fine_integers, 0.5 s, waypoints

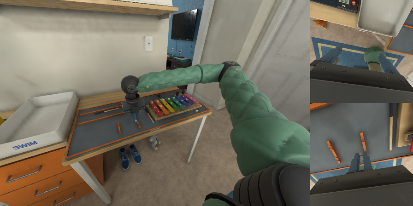R 581 -108 821, 0 0 -100, 0 -100 0, 13. L 590 486 1070, 0 0 -100, 0 -100 0, 110. Base. Head -24 34. Camera 141 -32 1226, 76 -34 -56, -40 -92 1
58107,-10829,82145,31384,40,43,1263,59029,48577,107048,31397,9,-28,11000,0,0,0,-4142,5897

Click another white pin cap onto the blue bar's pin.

63669,-28867,84533,31416,43,6,0,58994,48474,107079,31415,7,-16,11000,-2,2,7,-4139,5898
